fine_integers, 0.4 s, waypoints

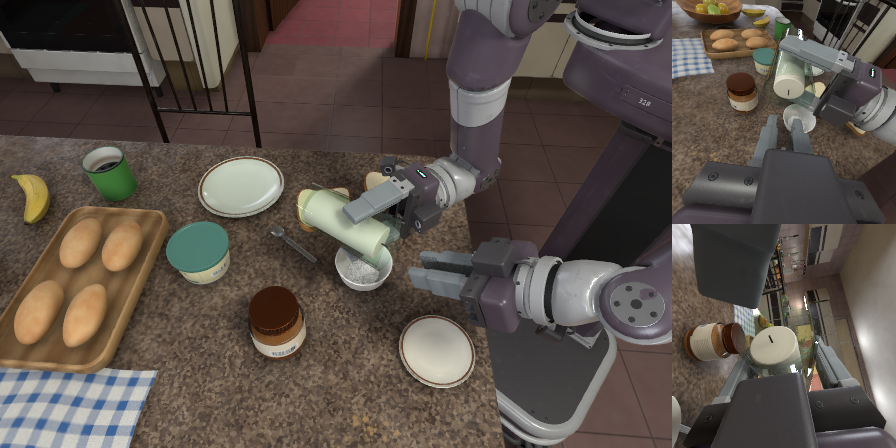R 505 -287 216, 98 -21 0, 0 2 100, 72. L 483 -185 205, 12 -86 -50, -99 -14 0, 20. Camera 770 -70 644, -46 -44 -77, -69 73 0
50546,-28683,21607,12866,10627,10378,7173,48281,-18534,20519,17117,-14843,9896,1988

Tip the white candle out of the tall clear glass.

50612,-28474,23162,11393,10989,9520,6180,48272,-18534,20512,17253,-14805,9820,1988
